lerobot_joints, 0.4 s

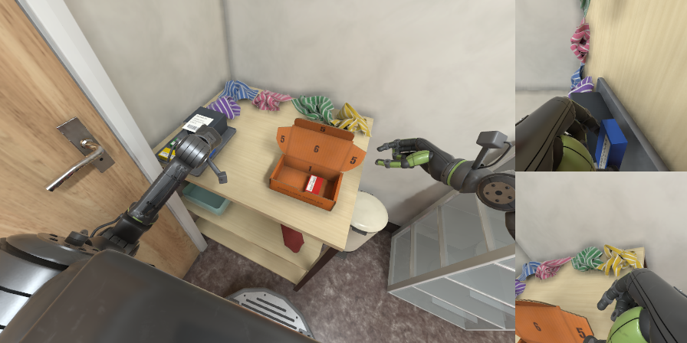R joints 38 53 -36 105 76 -40 58, 543 -156 956, 8 84 -53, 100 -10 -1, 21, tips 15 21 124, 16 72 125, 6 43 75, -10 40 66, -22 39 60. L joints 10 33 -9 120 -2 -80 -11, 490 372 851, 21 65 -73, -96 26 -5, 23, tips 15 -20 124, 15 -73 125, 6 -44 65, -10 -41 57, -21 -40 52. Torso joints 373. Base. Camera 93 27 1335, 59 22 -78, 35 -94 0
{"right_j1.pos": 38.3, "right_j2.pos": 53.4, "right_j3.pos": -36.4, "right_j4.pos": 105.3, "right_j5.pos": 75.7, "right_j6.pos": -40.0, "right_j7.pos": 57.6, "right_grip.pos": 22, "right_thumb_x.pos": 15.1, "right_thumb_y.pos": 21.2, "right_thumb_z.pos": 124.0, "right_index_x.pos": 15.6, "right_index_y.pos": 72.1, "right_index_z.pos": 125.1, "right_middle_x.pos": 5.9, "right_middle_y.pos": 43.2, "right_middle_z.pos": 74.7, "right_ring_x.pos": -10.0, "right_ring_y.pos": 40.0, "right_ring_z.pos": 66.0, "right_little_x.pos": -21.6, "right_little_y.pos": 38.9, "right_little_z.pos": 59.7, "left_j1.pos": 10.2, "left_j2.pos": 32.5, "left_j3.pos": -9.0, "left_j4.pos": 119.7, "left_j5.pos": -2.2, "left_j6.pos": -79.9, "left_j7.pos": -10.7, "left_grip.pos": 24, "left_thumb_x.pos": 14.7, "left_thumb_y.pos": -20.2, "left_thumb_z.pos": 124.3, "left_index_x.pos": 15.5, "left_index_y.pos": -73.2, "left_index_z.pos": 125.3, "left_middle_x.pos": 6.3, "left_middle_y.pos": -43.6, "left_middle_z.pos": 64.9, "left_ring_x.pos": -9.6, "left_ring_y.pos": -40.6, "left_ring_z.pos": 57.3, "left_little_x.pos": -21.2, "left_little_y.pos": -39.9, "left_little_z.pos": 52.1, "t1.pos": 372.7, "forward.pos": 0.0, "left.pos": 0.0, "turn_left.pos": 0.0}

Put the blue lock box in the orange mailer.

{"right_j1.pos": 38.3, "right_j2.pos": 53.4, "right_j3.pos": -36.4, "right_j4.pos": 105.4, "right_j5.pos": 75.7, "right_j6.pos": -40.0, "right_j7.pos": 57.6, "right_grip.pos": 22, "right_thumb_x.pos": 15.3, "right_thumb_y.pos": 21.0, "right_thumb_z.pos": 124.0, "right_index_x.pos": 15.5, "right_index_y.pos": 72.3, "right_index_z.pos": 125.1, "right_middle_x.pos": 5.8, "right_middle_y.pos": 43.2, "right_middle_z.pos": 74.8, "right_ring_x.pos": -10.6, "right_ring_y.pos": 40.0, "right_ring_z.pos": 65.8, "right_little_x.pos": -21.8, "right_little_y.pos": 38.8, "right_little_z.pos": 59.5, "left_j1.pos": 13.2, "left_j2.pos": 30.6, "left_j3.pos": -14.1, "left_j4.pos": 130.7, "left_j5.pos": -0.3, "left_j6.pos": -89.0, "left_j7.pos": -14.2, "left_grip.pos": 9, "left_thumb_x.pos": 15.2, "left_thumb_y.pos": -29.7, "left_thumb_z.pos": 123.3, "left_index_x.pos": 15.5, "left_index_y.pos": -63.5, "left_index_z.pos": 124.0, "left_middle_x.pos": 6.3, "left_middle_y.pos": -45.4, "left_middle_z.pos": 62.6, "left_ring_x.pos": -10.5, "left_ring_y.pos": -42.2, "left_ring_z.pos": 55.8, "left_little_x.pos": -21.2, "left_little_y.pos": -40.9, "left_little_z.pos": 51.3, "t1.pos": 372.7, "forward.pos": 0.0, "left.pos": 0.0, "turn_left.pos": 0.0}
